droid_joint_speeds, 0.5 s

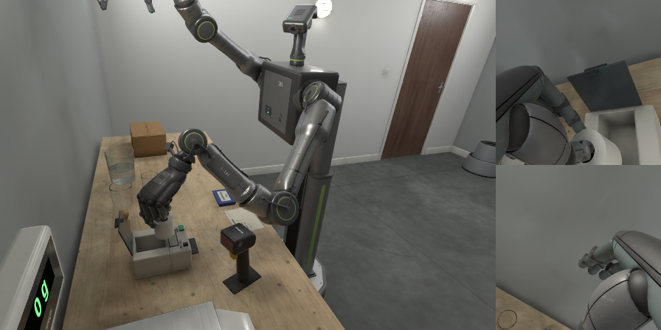R joints 119 5 38 13 -116 28, 708 58 705, 0 0 -100, 100 0 0, 114, tips 18 -13 147, 25 124 148, 5 125 149, -15 125 145, -33 123 122. L joints 34 34 105 16 -106 36, 690 437 160, 0 0 -100, -89 -46 0, 1, tips 18 -43 148, 19 -70 149, 8 -54 75, -12 -51 66, -26 -49 60. Torso joints 822. Camera 714 1134 664, -34 -84 -43, -93 35 6

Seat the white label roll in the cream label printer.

[0.00, 0.00, 0.01, 0.00, 0.00, 0.00, 0.00, 0.000, 0.000, 0.000, 0.000, 0.000, 0.000, 0.000, 0.000, 0.000, 0.000, 0.000, 0.000, 0.000, 0.000, 0.000, 0.03, -0.12, -0.21, -0.13, 0.17, -0.07, 1.00, 0.000, 0.000, 0.000, 0.000, 0.000, 0.000, 0.000, 0.000, 0.000, 0.000, 0.000, 0.000, 0.000, 0.000, 0.000, 0.000]
